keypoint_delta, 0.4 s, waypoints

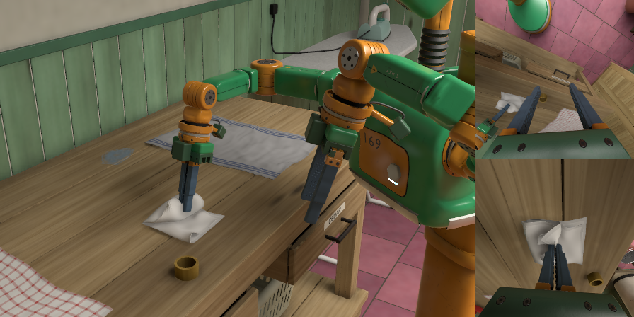R -108 570 1029, -15 97 -22, 75 -3 -66, 3. L 109 414 754, -26 96 1, -3 0 -100, 60. Camera 1451, 0 41 91, 100 0 0

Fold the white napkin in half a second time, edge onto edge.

R500501500491501507509500491 L500500500
